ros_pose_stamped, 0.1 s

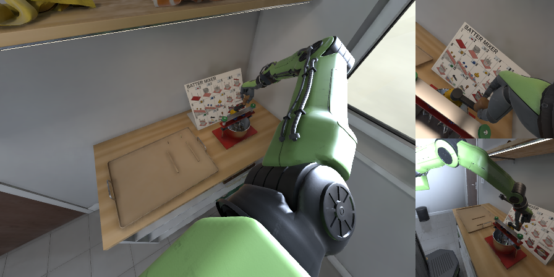R 467 -651 222, -2 -1 -100, 100 -9 -2, 12, tips 14 27 124, 17 64 125, 7 45 70, -10 41 62. Base. Head -41 53. Camera 106 -49 725, 46 -40 -80, -65 -76 0
pose: {position: {x: 0.4674, y: -0.6506, z: 0.2221}, orientation: {x: -0.739, y: -0.674, z: 0.009, w: 0.005}}
gripper: {position: 0.0122}
thumb: {thumb_x: 0.0136, thumb_y: 0.0271, thumb_z: 0.1244}
index: {index_x: 0.0169, index_y: 0.0636, index_z: 0.1252}
middle: {middle_x: 0.0069, middle_y: 0.0450, middle_z: 0.0695}
ring: {ring_x: -0.0099, ring_y: 0.0410, ring_z: 0.0620}
base: {forward: 0.0000, left: 0.0000, turn_left: 0.000}
head: {pan: -0.713, tilt: 0.919}

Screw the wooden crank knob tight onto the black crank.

pose: {position: {x: 0.4676, y: -0.6503, z: 0.2218}, orientation: {x: -0.739, y: -0.674, z: 0.009, w: 0.005}}
gripper: {position: 0.0160}
thumb: {thumb_x: 0.0148, thumb_y: 0.0241, thumb_z: 0.1244}
index: {index_x: 0.0154, index_y: 0.0683, index_z: 0.1253}
middle: {middle_x: 0.0069, middle_y: 0.0449, middle_z: 0.0687}
ring: {ring_x: -0.0099, ring_y: 0.0410, ring_z: 0.0621}
base: {forward: 0.0000, left: 0.0000, turn_left: 0.001}
head: {pan: -0.711, tilt: 0.919}
